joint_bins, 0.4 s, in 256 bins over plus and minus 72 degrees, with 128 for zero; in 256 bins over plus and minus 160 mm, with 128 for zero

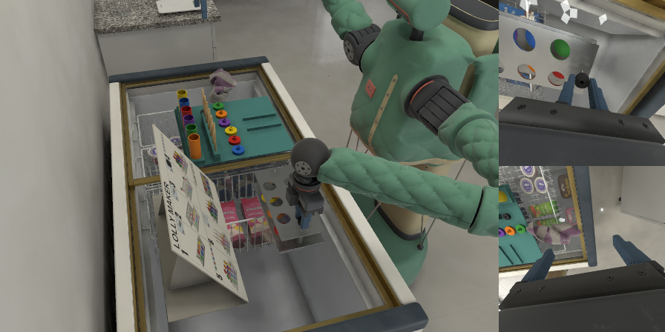R joints -11 117 24 103 119 -94 23, 632 -554 273, 0 0 -100, 0 -100 0, 110. L joints 131 71 -123 121 -77 89 45, 616 408 92, 0 0 -100, 3 100 0, 25. Torso joints 475. Base. Camera 967 1026 906, -24 -70 -67, -95 32 0

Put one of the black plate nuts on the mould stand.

128 128 128 128 128 128 128 255 127 128 128 128 127 127 128 0 128 128 128 128
